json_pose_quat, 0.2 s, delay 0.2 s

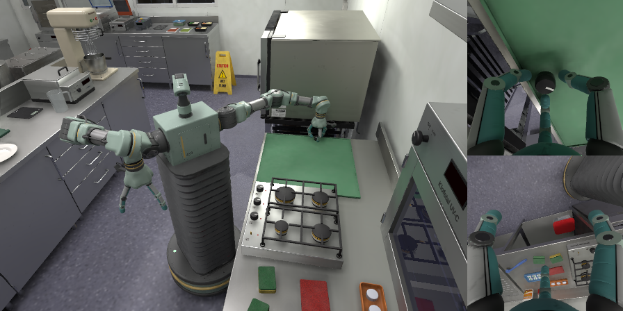R 416 -345 352, 0 0 -100, 0 100 0, 142, tips 0 -82 147, 71 41 147, -71 41 147. L 158 801 28, -1 0 -100, 83 -56 -1, 51, tips 0 33 146, 29 -17 146, -30 -17 147. Base. Camera 1221 -453 1080, -69 41 -60, 54 84 -5
{"right": {"position": [0.416, -0.345, 0.352], "rotation": [0.000, -0.001, -1.000, 0.000], "gripper": 0.142, "thumb": [0.000, -0.082, 0.147], "index": [0.071, 0.041, 0.147], "middle": [-0.071, 0.041, 0.147]}, "left": {"position": [0.158, 0.801, 0.028], "rotation": [0.002, -0.884, -0.468, 0.002], "gripper": 0.051, "thumb": [0.000, 0.033, 0.146], "index": [0.029, -0.017, 0.146], "middle": [-0.030, -0.017, 0.147]}, "base": [0.000, 0.000, 0.000]}

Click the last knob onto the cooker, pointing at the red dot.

{"right": {"rotation": [0.001, -0.001, -1.000, -0.001]}, "left": {"gripper": 0.027, "thumb": [0.000, 0.018, 0.143], "index": [0.013, -0.007, 0.141], "middle": [-0.012, -0.007, 0.142]}}
